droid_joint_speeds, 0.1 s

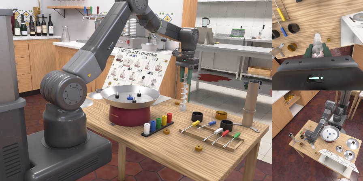R joints 2 52 52 0 76 6, 705 -90 921, 0 0 -100, 14 99 0, 33. Torso joints 399. Base. Camera -366 -697 1219, 72 63 -29, 67 -75 3

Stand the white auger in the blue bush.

[-0.01, -0.15, -0.10, 0.00, 0.25, 0.01, 1.00, 0.001, 0.000, 0.000, 0.00]
